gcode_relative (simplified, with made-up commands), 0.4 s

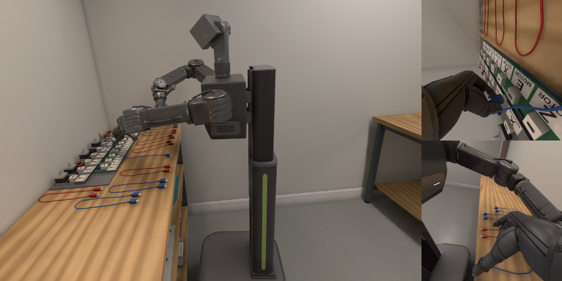R 332 -122 198, -46 15 -88, 30 96 1, 60, tips 13 -11 103, 13 88 104, 5 36 63, -8 33 56, -18 32 50. L 650 -151 71, 70 10 -70, -14 99 1, 6, tips 13 -27 104, 13 -53 105, 5 -38 52, -8 -37 47, -19 -35 43. Base. Camera 24 1045 526, 8 -93 -36, -100 -7 -6

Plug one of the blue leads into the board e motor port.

T1 G91 G1 X0.0 Y0.0 Z0.0 A0.0 B0.0 C0.0 S60.1
T2 G91 G1 X0.0 Y0.0 Z-0.6 A0.0 B0.0 C0.0 S0.0
T2 M100 (thumb) 0.0 4.8 1.5
T2 M100 (index) -1.1 -3.5 1.5
T2 M100 (middle) 0.0 1.0 3.7
T2 M100 (ring) 0.1 2.0 3.2
T2 M100 (little) 0.7 0.5 1.3
